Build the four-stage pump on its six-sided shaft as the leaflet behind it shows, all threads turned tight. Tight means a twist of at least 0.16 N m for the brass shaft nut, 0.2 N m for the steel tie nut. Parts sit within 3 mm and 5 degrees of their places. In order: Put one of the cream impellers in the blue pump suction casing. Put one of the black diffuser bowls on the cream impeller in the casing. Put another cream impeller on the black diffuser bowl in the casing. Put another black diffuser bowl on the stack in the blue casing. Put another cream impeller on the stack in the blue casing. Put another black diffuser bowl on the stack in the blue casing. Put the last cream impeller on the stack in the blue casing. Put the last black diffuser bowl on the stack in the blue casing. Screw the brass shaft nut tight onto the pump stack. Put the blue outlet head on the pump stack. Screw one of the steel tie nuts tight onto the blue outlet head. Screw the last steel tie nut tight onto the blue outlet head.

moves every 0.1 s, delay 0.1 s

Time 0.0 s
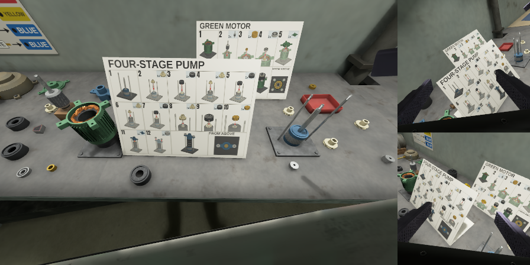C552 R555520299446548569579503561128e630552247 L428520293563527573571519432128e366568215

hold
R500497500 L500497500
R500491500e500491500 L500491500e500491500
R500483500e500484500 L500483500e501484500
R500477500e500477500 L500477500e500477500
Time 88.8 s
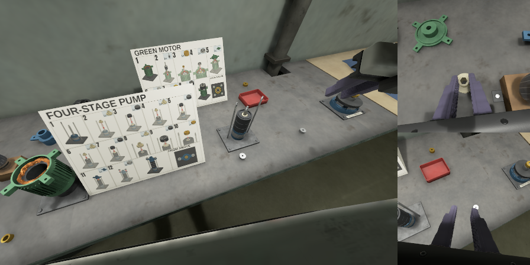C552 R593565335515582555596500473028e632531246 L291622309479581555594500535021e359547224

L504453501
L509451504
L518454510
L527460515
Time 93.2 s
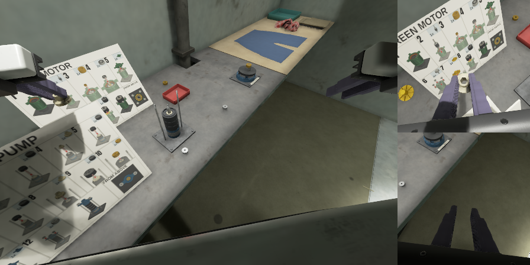C552 R593565335515582555596501474028e632531245 L397565336483581556596501528021e363538245

hold
hold
hold
L501500501
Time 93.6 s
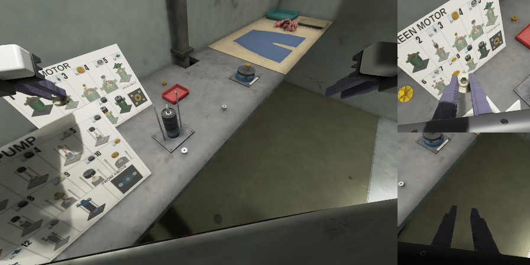C552 R593565335515582555596500473028e632531246 L397565336483581556596500528021e363538244

L507500504500498500500
L514501508500496500500
L524502513500493500500
L533502516500491500500
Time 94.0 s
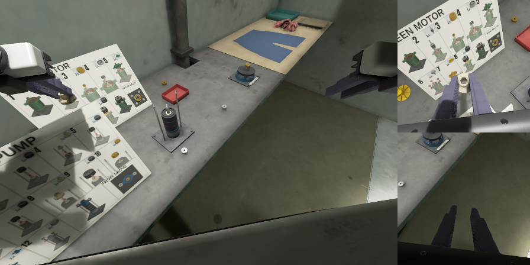C552 R593565335515582555596500473028e632531246 L400565337482581556595500531021e364539249

L539502518500489501500
L543503518500488500500e533491548
L545503516501488500500e536479542
L545502513501488500500e537474537
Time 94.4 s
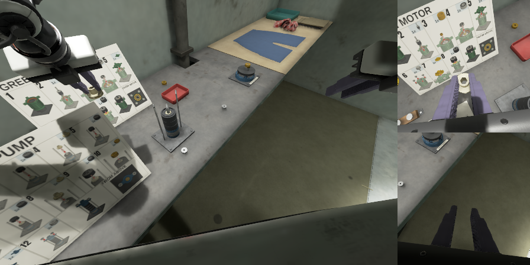C552 R593565335515582555596500473028e632531246 L416566345473581552589501546021e377537269

L546502511500488500500e540470533
L547503509500488499500e544469529
L547503507500488499500e547469524
L547503505500489500500e552469520
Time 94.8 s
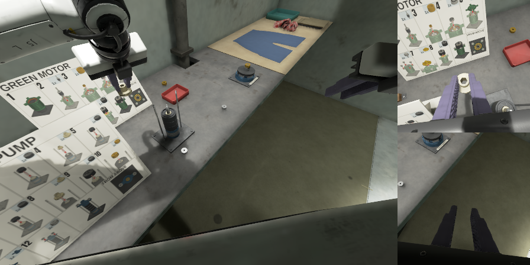C552 R593565335515582555596500473028e632531246 L439568350462581545577501564021e395525284

L548503502500489500500e555470515
L548502500501488499500e557473510
L545502498501489499500e555479506
L540502497500491499500e550485502
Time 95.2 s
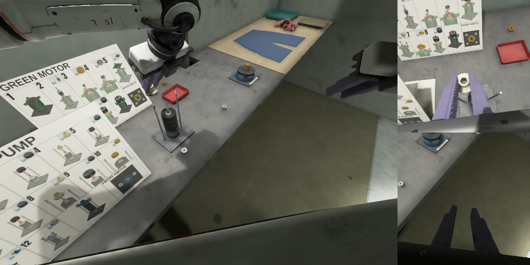C552 R593565335515582555596500473028e632531246 L457569350455581538566501575021e420512291

L531502497500493499500e538494501
L521502497500495500500
L510501498
L503500500
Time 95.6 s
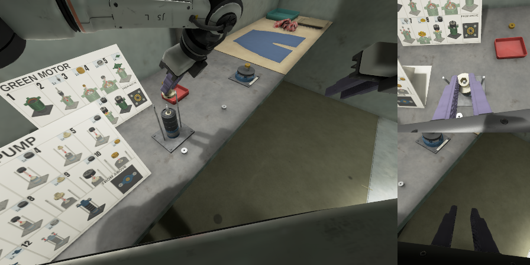C552 R593565335515582555596500473028e632531246 L472570349451581532556501583021e438509292

hold
L500500500
L499501500
L495506502500499499500
L490512504500497499500
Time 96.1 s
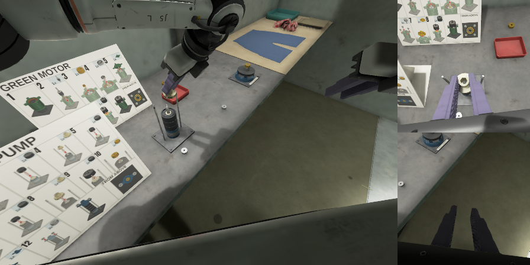C552 R593565335515582555596500474028e632531246 L472571349451581533556501583021e439509292

L487520505501497500500
L488525505501497500500
L493526503
L498525501
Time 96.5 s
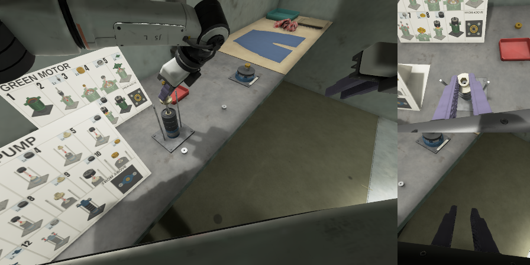C552 R593565335515582555596500473028e632531246 L467580351450581531552500585021e436513293

L500521500
L500516500
L501513500
L501510500
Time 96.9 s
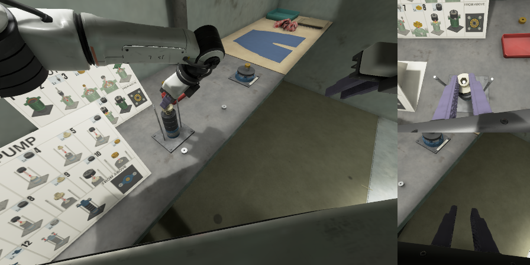C552 R593565335515582555596500473028e632531246 L467588351450581531552499585021e436518295

L500506500
hold
hold
hold
L500503500
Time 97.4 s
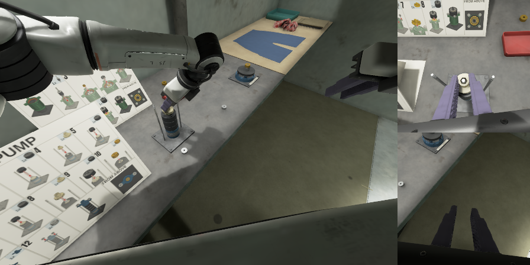C552 R593565335515582555596500473028e632531246 L467590351450581531552499585021e436519295

L500506500
L500507500
L500506500
hold
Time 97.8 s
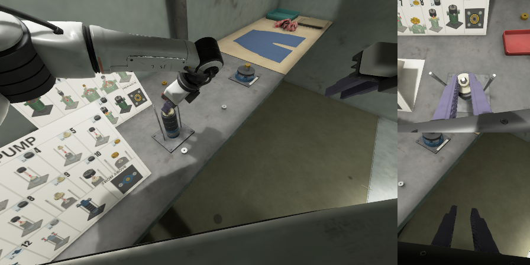C552 R593565335515582555596500473028e632531246 L467593351450581531552499585021e436521295

hold
hold
L500502500499500500510
L500502500499500500507
hold
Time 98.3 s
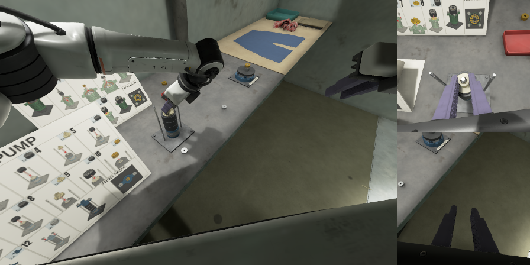C552 R593565335515582555596500473028e632531246 L467593351450581531552500585021e436521295

L500502500500500499500
hold
hold
hold
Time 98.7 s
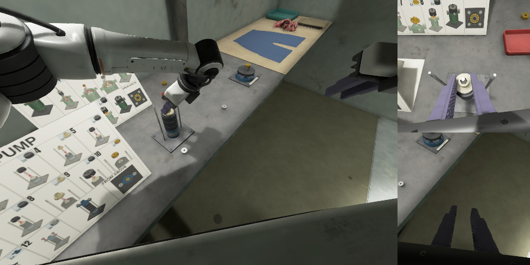C552 R593565335515582555596500473028e632531246 L467593351450581531552499585028e436521295

hold
hold
L502490499
L504479497
L508467496
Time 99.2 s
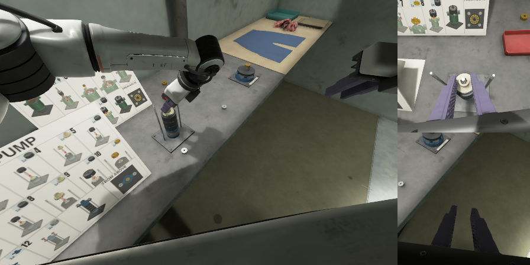C552 R593565335515582555596500473028e632531246 L467592351450581531552500585028e436520295

L510457494
L511450493
L508449493500500500540e509466488
L492456491500499500540e498460484
